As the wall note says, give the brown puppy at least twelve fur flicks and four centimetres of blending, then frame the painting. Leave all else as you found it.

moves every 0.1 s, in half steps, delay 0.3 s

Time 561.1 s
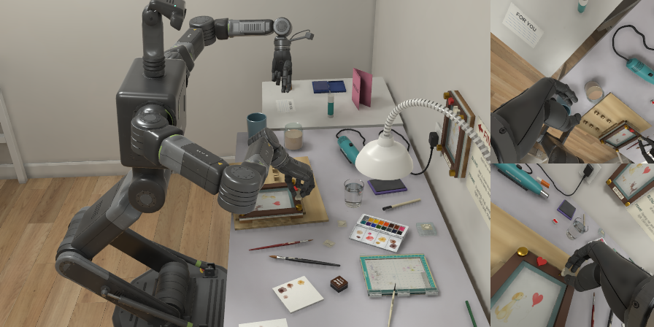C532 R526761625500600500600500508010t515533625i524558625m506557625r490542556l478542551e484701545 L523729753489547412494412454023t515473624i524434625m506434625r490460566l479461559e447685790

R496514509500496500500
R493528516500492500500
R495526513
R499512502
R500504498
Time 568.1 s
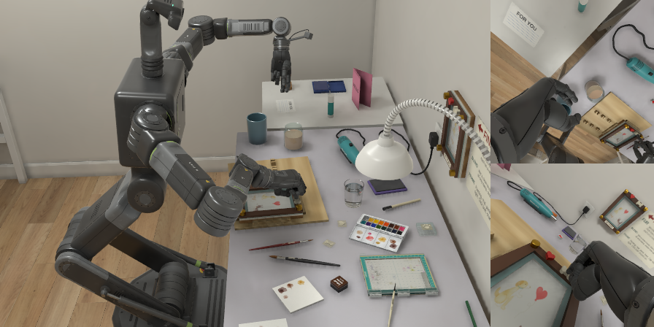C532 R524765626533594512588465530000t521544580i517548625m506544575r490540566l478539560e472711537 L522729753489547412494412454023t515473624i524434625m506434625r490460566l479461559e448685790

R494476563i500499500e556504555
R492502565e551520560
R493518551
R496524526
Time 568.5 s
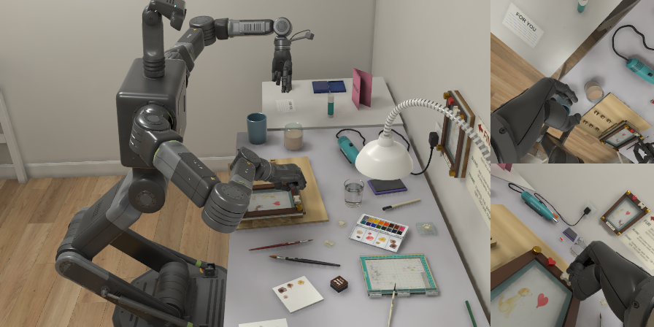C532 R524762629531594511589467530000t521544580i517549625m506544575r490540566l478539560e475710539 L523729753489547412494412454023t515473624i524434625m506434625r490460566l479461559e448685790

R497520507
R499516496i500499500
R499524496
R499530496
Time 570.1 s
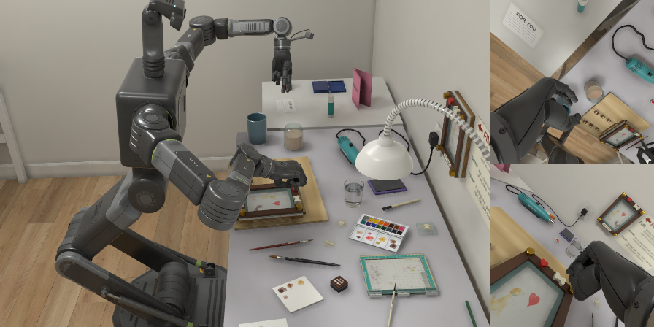C532 R524757624531594511589467530000t521544580i517548625m506544575r490540566l478539560e474706536 L523729752489547412494412454023t515473624i524434625m506434625r490460566l479461559e448685790

hold
hold
hold
R500500498
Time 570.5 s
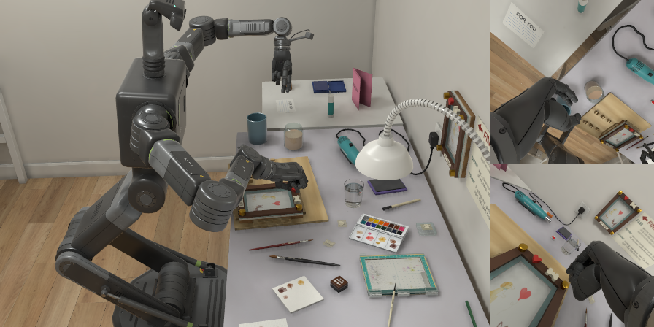C532 R524756621531595510590468530000t521544580i517548625m506544575r490540566l478539560e469703532 L523729753489547412494412454023t515473624i524434625m506434625r490460566l479461559e447685790

hold
R500500498
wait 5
R501462498494500518500
R506426499487502534500
R507410503487500540500
R503422503488500538500e533422525
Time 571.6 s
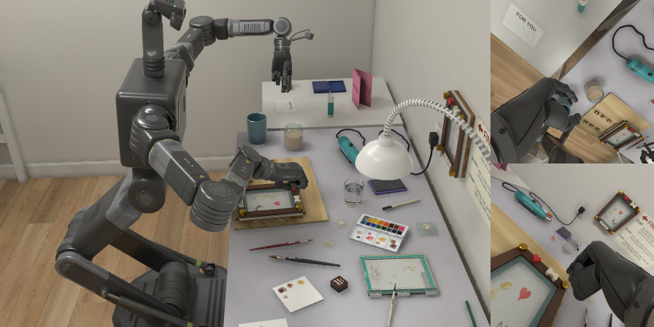C532 R525756621531595510590468530000t521544580i517548625m506544575r490540566l478539560e469703532 L523729753489547412494412454023t515473624i524434625m506434625r490460566l479461559e447685790

R500442502490500529500
R498470499
hold
hold
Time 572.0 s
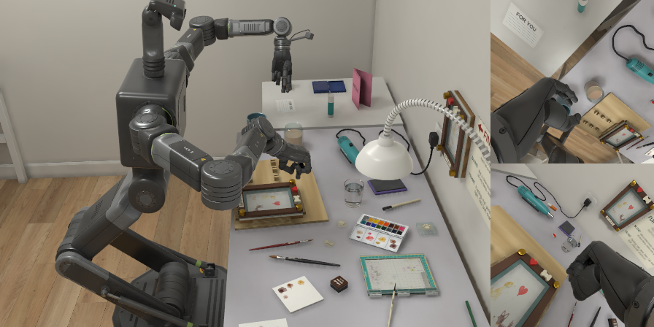C532 R525741621506600502595493532000t521544580i517548625m506544575r490540566l478539560e476688536 L523729753489547412494412454023t515473624i524434625m506434625r490460566l479461559e448685790

hold
hold
hold
hold
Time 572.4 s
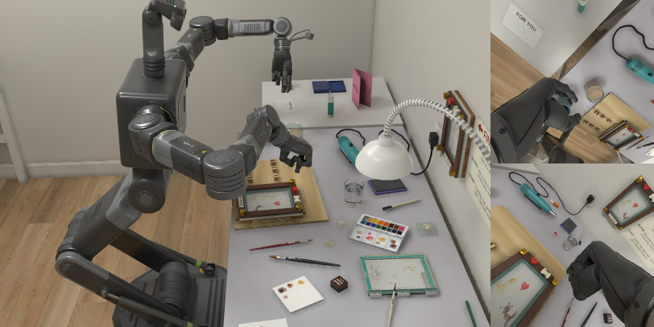C532 R525737621500600500595500532000t521544580i517548625m506544575r490540566l478539560e477685537 L523729753489547412494412454023t515473624i524434625m506434625r490460566l479461559e448685790

hold
hold
hold
hold
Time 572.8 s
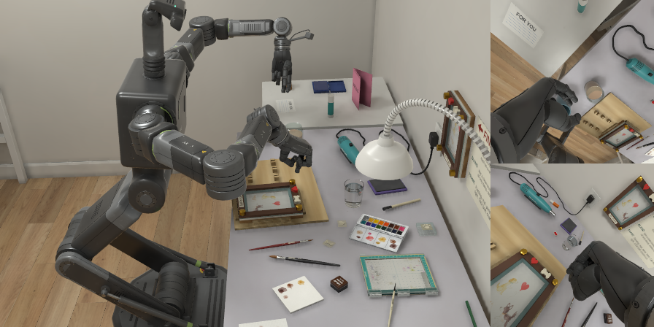C532 R525737621500600500595500532000t521544580i517548625m506544575r490540566l478539560e477685537 L523729753489547412494412454023t515473624i524434625m506434625r490460566l479461559e447685790

hold
hold
hold
hold
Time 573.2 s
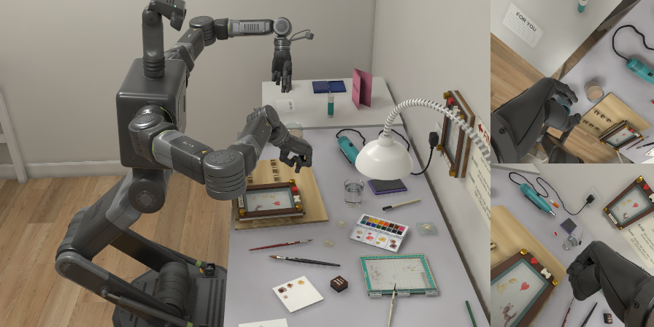C532 R525737621500600500595500532000t521544580i517548625m506544575r490540566l478539560e477685537 L523729753489547412494412454023t515473624i524434625m506434625r490460566l479461559e447685790

done
